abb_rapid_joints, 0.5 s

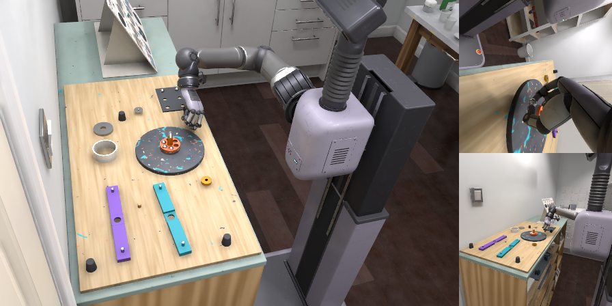R joints 146 106 43 121 -58 -81 -93, 352 -244 47, 35 18 -92, -31 95 6, 3, tips 15 27 90, 16 49 92, 5 37 55, -8 35 49. Torso joints 720. Base. Camera 615 756 898, -28 -69 -67, -95 30 9
MoveAbsJ [146.3,106.4,43.1,121.2,-57.5,-81.2,-93.3], vmax, fine, tool0;
g_MoveTo 3.3;
Set_thumb [14.9,26.8,90.2];
Set_index [15.5,48.8,91.8];
Set_middle [5.2,36.6,54.6];
Set_ring [-8.2,34.8,48.8];
Set_torso [720.2];
Set_base [0.0,0.0,0.0];

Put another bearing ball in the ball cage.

MoveAbsJ [139.0,113.1,52.0,134.7,-80.9,-62.5,-39.5], vmax, fine, tool0;
g_MoveTo 0.5;
Set_thumb [15.0,29.9,88.4];
Set_index [15.8,45.5,90.4];
Set_middle [5.2,36.6,55.2];
Set_ring [-8.1,34.3,49.3];
